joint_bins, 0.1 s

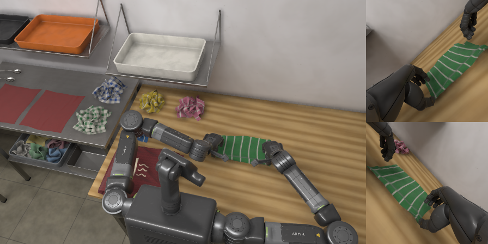R joints 99 84 -76 129 72 -56 32, 486 -296 81, 16 5 -99, 94 31 17, 44, tips 15 18 124, 21 76 125, 4 76 125, -13 77 121, -28 79 110. L joints 117 11 -94 116 54 -86 96, 478 -74 80, 17 -4 -99, -96 20 -17, 43, tips 14 -18 124, 21 -76 126, 4 -76 126, -12 -77 122, -28 -79 110. Torso joints 134. Base. Camera -302 -254 1293, 58 24 -78, 27 -96 -10

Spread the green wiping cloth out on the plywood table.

128 125 128 122 136 128 117 116 128 128 128 128 128 128 128 128 128 128 128 128 128 128 128 127 131 128 127 127 134 122 115 128 128 128 128 128 128 128 128 128 128 128 128 128 128 128 128 128 128 128
